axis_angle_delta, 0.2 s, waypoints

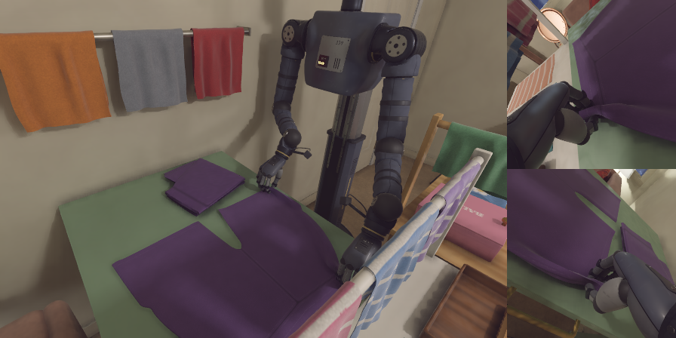R 399 14 814, 3 0 -100, 100 0 3, 2, tips 17 47 117, 21 63 123, 4 65 123, -12 68 122, -27 70 109. L 516 440 815, 3 1 -100, -99 -11 -3, 4, tips 17 -45 118, 21 -62 123, 4 -66 123, -12 -66 122, -28 -68 109. Base. Camera 1021 620 1441, -56 -64 -53, -77 64 3

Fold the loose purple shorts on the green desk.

right position: 0.0 0.0 0.0; gripper: 1.4; thumb: -0.2 -1.3 0.6; index: 0.0 0.0 0.1; middle: 0.0 0.0 0.1; ring: 0.0 -0.5 0.0; little: 0.0 -0.7 0.0
left position: 0.0 0.0 -0.1; rotation: 0.32 0.54 -0.78 0.5; gripper: 1.0; thumb: -0.2 0.8 0.5; index: 0.0 0.1 0.1; middle: 0.0 0.2 0.1; ring: 0.0 0.6 0.0; little: 0.0 0.6 0.0
base: 0.0 0.0 0.0
